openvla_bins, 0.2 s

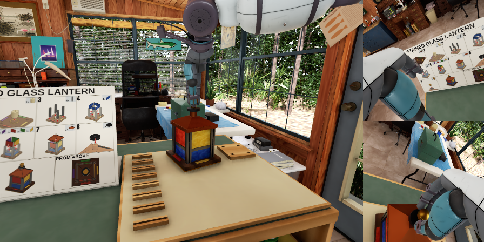R 39 -69 611, 2 97 25, 8 -25 96, 24, tips 22 36 153, 34 79 154, 9 80 154. L -365 -101 241, 0 97 26, 57 21 -79, 119, tips 22 14 152, 30 -130 154, 6 -130 154. Base. Camera 311, 0 -97 -26

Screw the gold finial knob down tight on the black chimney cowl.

128 128 128 127 60 110 69 128 123 127 128 132 128 128 132 128 128 128 128 128 128 128 255 128 128 128 128 128 128 128 128 128 128 128 128
